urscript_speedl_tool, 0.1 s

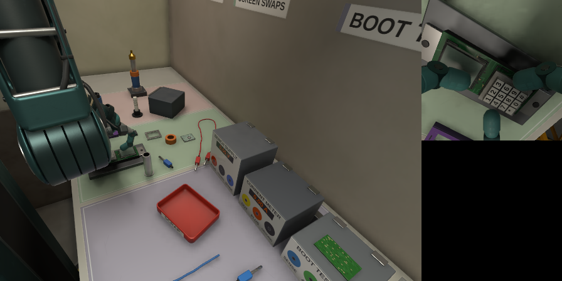R -256 434 478, 9 99 5, -86 10 -49, 46, tips 0 -31 136, 27 16 136, -27 16 137. Base. Camera 468, 4 61 79, 100 -7 0

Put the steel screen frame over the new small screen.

speedl(in_tool([0.019, 0.011, -0.004, 0.00, 0.00, 0.00]), a=5)
rq_move(174)
set_thumb([0.000, 0.000, 0.000])
set_index([0.000, 0.000, 0.000])
set_middle([0.000, 0.000, 0.000])
set_base([0.000, 0.000, 0.00])
